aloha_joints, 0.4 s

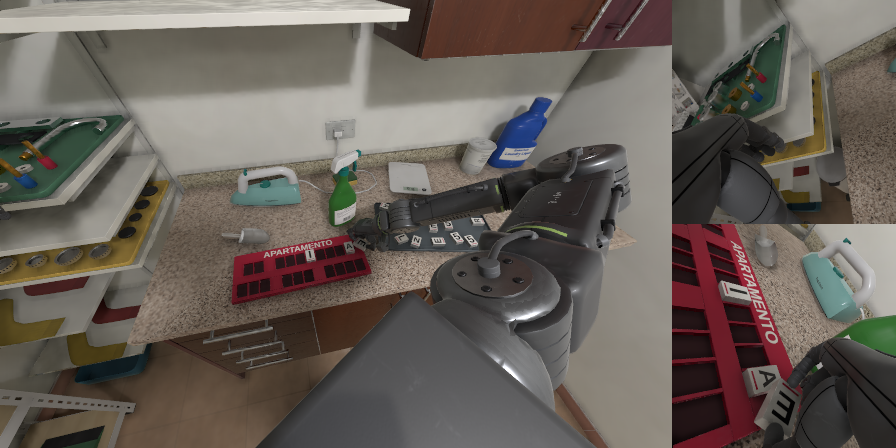R joints 59 95 -99 120 37 -23 46, 378 -390 958, 0 0 -100, 98 21 0, 23, tips 13 15 91, 13 63 91, 5 38 53, -9 36 47, -18 35 43. L joints 132 43 -115 105 88 -68 62, 546 164 1296, 0 0 -100, -100 0 0, 81, tips 13 10 103, 18 -89 104, 3 -90 105, -11 -90 102, -24 -88 86. Torso joints 857. Base. Head -41 48. Camera 112 -53 1525, 50 -44 -75, -66 -75 0
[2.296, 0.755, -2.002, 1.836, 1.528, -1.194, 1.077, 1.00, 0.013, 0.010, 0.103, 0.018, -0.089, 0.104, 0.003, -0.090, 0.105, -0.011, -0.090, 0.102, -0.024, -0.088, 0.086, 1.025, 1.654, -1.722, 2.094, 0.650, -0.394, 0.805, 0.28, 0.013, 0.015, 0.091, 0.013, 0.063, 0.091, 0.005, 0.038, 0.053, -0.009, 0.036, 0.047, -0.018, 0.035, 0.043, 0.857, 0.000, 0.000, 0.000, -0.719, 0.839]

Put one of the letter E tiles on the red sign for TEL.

[2.297, 0.756, -2.002, 1.836, 1.528, -1.194, 1.077, 1.00, 0.013, 0.010, 0.103, 0.018, -0.089, 0.104, 0.003, -0.090, 0.105, -0.011, -0.090, 0.102, -0.024, -0.088, 0.086, 0.993, 1.501, -1.608, 2.046, 1.414, -0.414, -0.287, 0.10, 0.014, 0.031, 0.086, 0.016, 0.048, 0.086, 0.005, 0.038, 0.052, -0.009, 0.035, 0.047, -0.018, 0.035, 0.043, 0.857, 0.000, 0.000, 0.000, -0.717, 0.839]
